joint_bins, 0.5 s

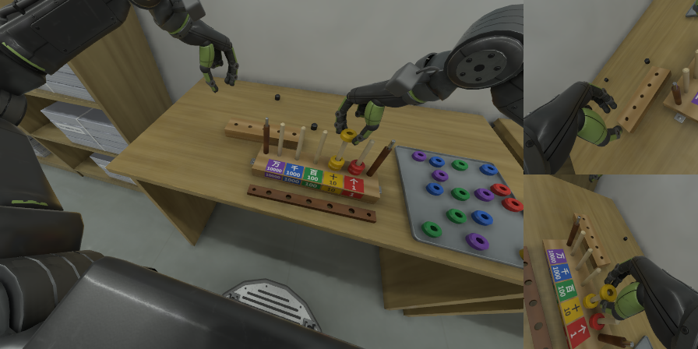R joints 94 41 -70 108 84 -75 28, 472 -71 953, -1 4 -100, 74 67 2, 29, tips 14 25 124, 23 68 126, 6 69 125, -10 42 56, -22 42 51. L joints 113 59 -88 98 94 -73 17, 516 253 1001, 2 -2 -100, -91 42 -3, 32, tips 15 -23 124, 24 -70 125, 6 -71 126, -10 -40 66, -21 -40 59. Torso joints 261. Base. Camera 95 22 1224, 60 18 -78, 29 -96 0

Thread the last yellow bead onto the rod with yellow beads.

109 136 111 141 105 151 134 37 128 126 128 128 129 128 128 129 128 128 128 128 128 128 128 128 128 129 127 128 127 128 85 128 128 128 128 128 128 128 128 128 128 128 128 128 128 128 126 128 128 128
